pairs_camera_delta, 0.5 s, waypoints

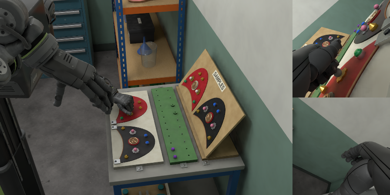R -120 9 619, 2 80 60, 100 1 -5, 81, tips 13 -10 103, 18 89 104, 3 90 105, -11 90 102, -24 88 86. L -60 78 1439, 55 76 34, -63 11 77, 0, tips 45 -84 66, 19 -39 48, 4 -38 45, -11 -35 39, -24 -36 37. Base. Camera 923, -2 -80 -60

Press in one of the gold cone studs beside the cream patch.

R: position x=+1 y=-1 z=+1 | L: position x=+43 y=-22 z=+24 rotation rx=-0.1 ry=-0.8 rz=-0.8 grip=+1 thumb thumb_x=+0 thumb_y=+0 thumb_z=+0 index index_x=+0 index_y=-1 index_z=-1 middle middle_x=+0 middle_y=-2 middle_z=-1 ring ring_x=+0 ring_y=-2 ring_z=+0 little little_x=+0 little_y=+0 little_z=+1 | base forward=+0 left=+0 turn_left=+0.0
